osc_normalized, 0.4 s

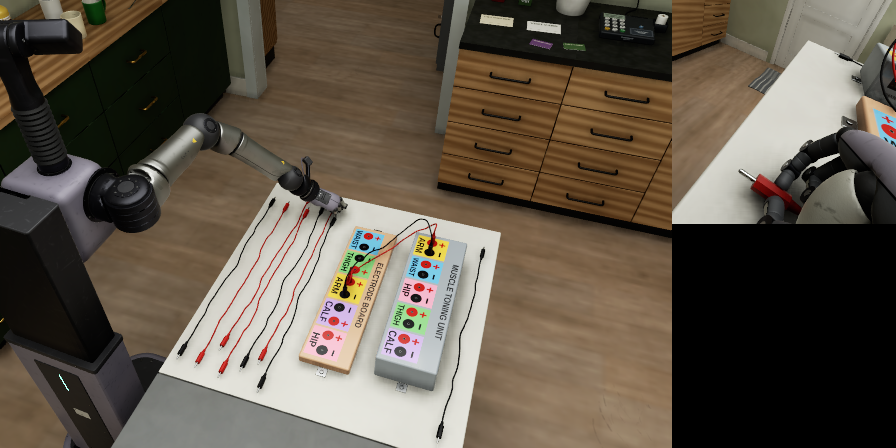R 572 -436 3, 47 -3 -88, -8 -100 -1, 1, tips 15 29 90, 17 47 92, 5 37 54, -9 35 48. Base. Camera -641 -885 1185, 67 25 -69, 35 -94 1

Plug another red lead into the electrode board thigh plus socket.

[-0.123, -0.007, 0.281, 0.000, 0.000, 0.000, 1.00, 0.000, 0.000, 0.000, 0.000, 0.000, 0.000, 0.000, 0.000, 0.000, 0.000, 0.006, -0.004, 0.000, 0.000, 0.000]
